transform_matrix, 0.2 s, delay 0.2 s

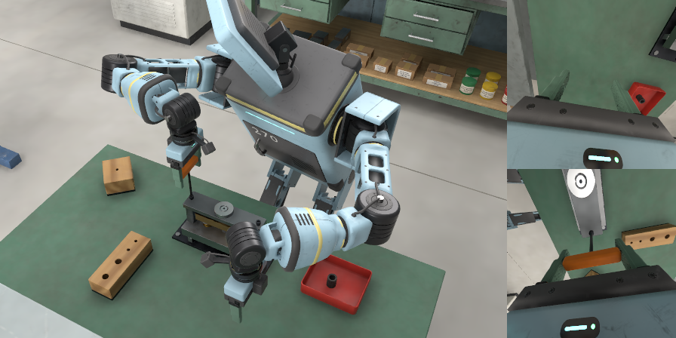R 419 -89 243, 0 -1 -100, 98 20 0, 83. L 615 256 184, 0 0 -100, -99 -17 0, 78. Base. Camera 1128 655 1212, -58 -43 -69, -60 80 0
right matrix: -0.197 0.980 -0.003 0.419 0.980 0.197 -0.007 -0.089 -0.006 -0.004 -1.000 0.243; gripper: 0.083
left matrix: 0.167 -0.986 -0.003 0.615 -0.986 -0.167 -0.002 0.256 0.002 0.003 -1.000 0.184; gripper: 0.078
base: 0.000 0.000 0.000

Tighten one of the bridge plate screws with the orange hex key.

right matrix: -0.881 0.473 -0.002 0.419 0.473 0.881 -0.014 -0.088 -0.005 -0.013 -1.000 0.244; gripper: 0.073
left matrix: 0.167 -0.986 -0.002 0.615 -0.986 -0.167 -0.002 0.256 0.002 0.002 -1.000 0.185
